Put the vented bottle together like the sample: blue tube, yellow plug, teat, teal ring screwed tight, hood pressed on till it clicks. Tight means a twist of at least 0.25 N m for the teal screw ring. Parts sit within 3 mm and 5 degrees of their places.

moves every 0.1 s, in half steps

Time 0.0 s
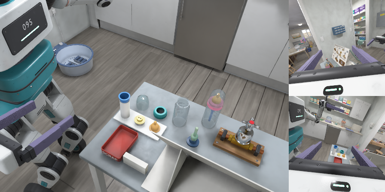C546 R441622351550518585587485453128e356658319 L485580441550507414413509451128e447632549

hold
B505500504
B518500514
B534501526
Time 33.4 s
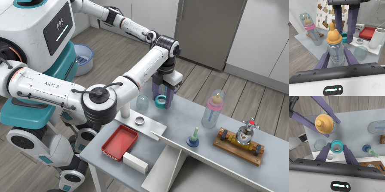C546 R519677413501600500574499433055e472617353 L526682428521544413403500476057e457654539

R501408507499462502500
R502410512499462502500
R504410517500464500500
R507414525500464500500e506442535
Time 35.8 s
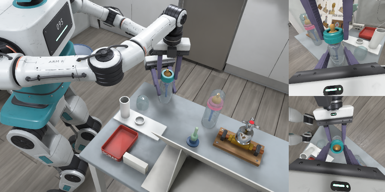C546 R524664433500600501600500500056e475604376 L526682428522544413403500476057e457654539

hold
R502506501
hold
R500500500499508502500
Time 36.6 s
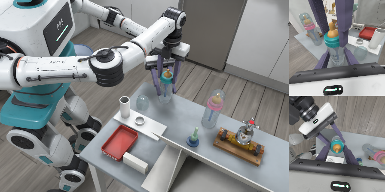C546 R524666433500600500581500442055e475605377 L526682428521544413403499476057e457654539

R501502498500602500500
R501502498500602500500
R499502497500604500500
R499502497500604500500
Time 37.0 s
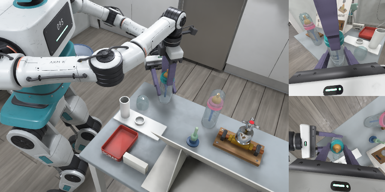C546 R524666433500600500517500401055e475606377 L526682428521545413403500476057e457654539

R499502497500602500500
R501502498499602502500
R501502498499604502500
R499502497497604501500
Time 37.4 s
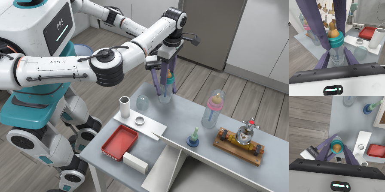C546 R524666433499600500442500418055e475606377 L526682428521545413403500476057e457654539

R499502497497602501500
R499502497497602501500
R499502497499604502500
R499502497499604502500
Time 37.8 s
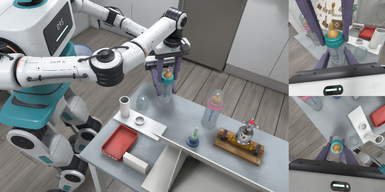C546 R524666433499600500402499483055e475606377 L526682428521544413403500476057e457654539

R499502497497602501500e499510502
R499502497497594501500
R497502497499560502500
hold
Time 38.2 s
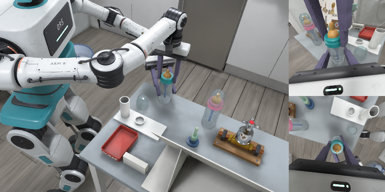C546 R524666433499600501407499537055e475607377 L526682428521544413403500476057e457654539

hold
hold
R498500499497500501513
hold
hold
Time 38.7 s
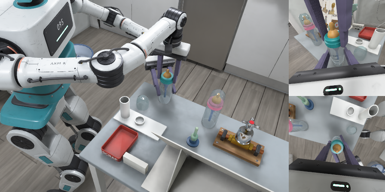C546 R524666434499600500407499538055e475607377 L525682428521544413403500476057e457654539

R497500497
hold
R500500500
R500500500500476500500
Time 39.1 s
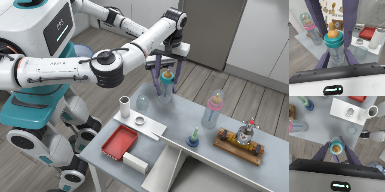C546 R524666433499600500407499538068e475607377 L526682428521544413403499476057e457654539

R500500500500434500500
R500500500500408500500
R500500500502400501500
R500500500502398501500
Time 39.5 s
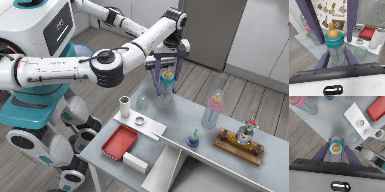C546 R524666433499600500403499478068e475607377 L526682428522544413403500476057e457654539

R501500498500398500500
R501500498501398498500
R502500501501398498500
R503500499500398500500
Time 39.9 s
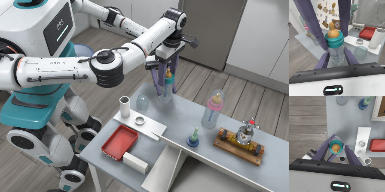C546 R524666433499600499446499416068e475606377 L526682428522544413403500476057e457654539

R500500500500398500500
R500500500500398500500
R502500501500398500500
R502500501502398501500
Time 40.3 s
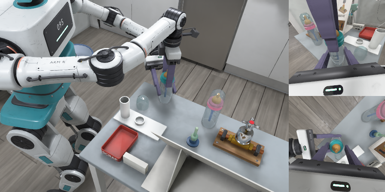C546 R524666433500600499521499402068e475606377 L526682428522544413403500476057e457654539

R502500501502398501500
R500500500501398498500
R499500502501398498500
R500500500500398500500
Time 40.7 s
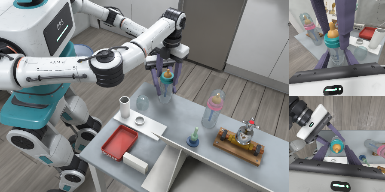C546 R524666433501600500584499445068e475606376 L526682428521544413403500476057e457654539

R500500500499398502500
R499500502500398500500
R499500502500400500500
R500500500500400500500
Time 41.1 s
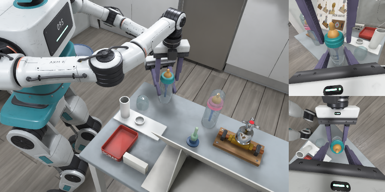C546 R524666433500600500598500519068e475605376 L526682428521544413403500476057e457654539

R500500500500398500500
R500500500500398500500
R500500500500398500500
R500500500500398500500
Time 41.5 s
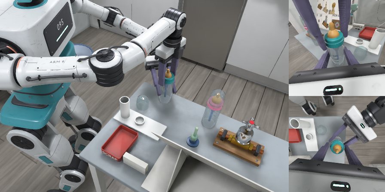C546 R524666433500600501556500583068e475605376 L526682428521544413403500476057e457654539

R500500500500398500500
R500500500500422500500
R499500502500462500500
hold
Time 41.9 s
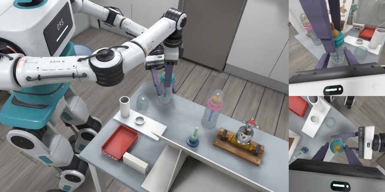C546 R524666433500600501504499600068e475605376 L526682428521544413403500476057e457654539

hold
R500500500500502500483
hold
hold
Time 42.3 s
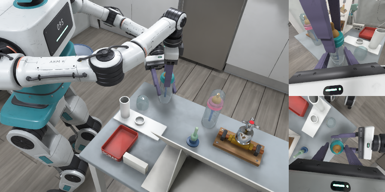C546 R524666433500600501505499600062e475605377 L526682428521544413403500476057e457654539

hold
hold
hold
R501500498500522500495
R501500498500564500500
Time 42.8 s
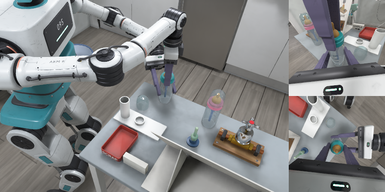C546 R524666434500600501511499599056e475605376 L526682428521544413403500476057e457654539

R501500498499592502500
R501500498499600502500
R501500498500602500500
R501500498498604499500
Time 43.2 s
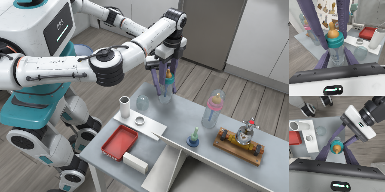C546 R524667434500600501575499566056e475605376 L526682428521544413403499476057e457654539

R501500498497604501500
R501500498499602502500e498508499
R500500496500602500500
R500500496500602500500
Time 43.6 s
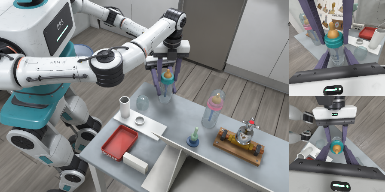C546 R524667433500600501600500495056e475606376 L526682428521544413403500476057e457654539

R500500496497602501500
R499500497497602501500
R499500497497602501500
R497500497500602500500
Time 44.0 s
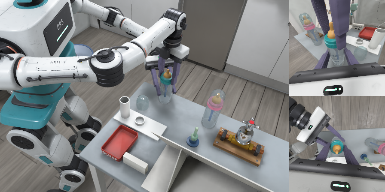C546 R525667433500600500567500426056e475606377 L526682428521544413403500476057e457654539

R497500497500602500500
R497500497499602502500
R499500497499602502500
R496500498497602501500
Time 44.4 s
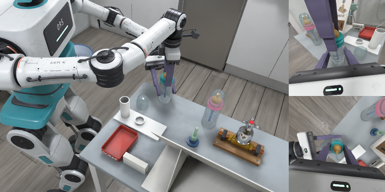C546 R524667433500600500496500400056e475606376 L526682428521544413403500476057e457654539

R496500498497602501500
R496500498499602502500
R496500498499602502500
R498500499499602502500
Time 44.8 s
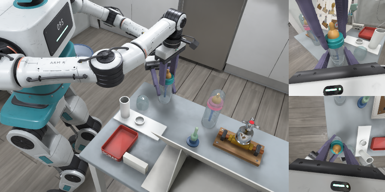C546 R524667433500600500427500431056e475606377 L525682428521544413403500476057e457654539

R497500501499602502500
R497500501499602502500
R497500501499602502500e501508503
R497500501499602502500
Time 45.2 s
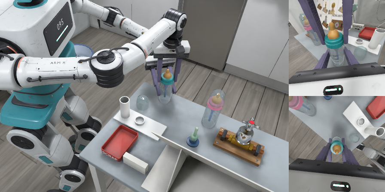C546 R524667433499600500400499502056e475607377 L526682428521544413403500476057e457654539

R497500501499578502500
R498500499499538502500
R498500499
hold
